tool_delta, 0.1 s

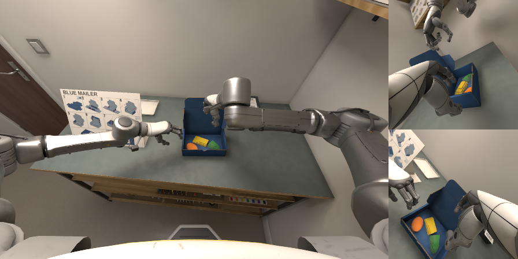R 69 453 434, 0 100 0, -31 0 95, 31, tips 14 18 123, 16 84 125, 6 47 80, -11 43 71. L -100 574 406, 39 91 10, -85 40 -35, 56, tips 13 -14 134, 25 -87 136, 7 -85 135, -11 -43 72. Base. Head 0 50. Camera 701, 0 77 63, 100 0 0

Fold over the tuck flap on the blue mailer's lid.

R504515487500499513498t500501498i500497498m500500500r500500500 L481502506509503514498t500499500i500501500m500501500r500500499 B500500500
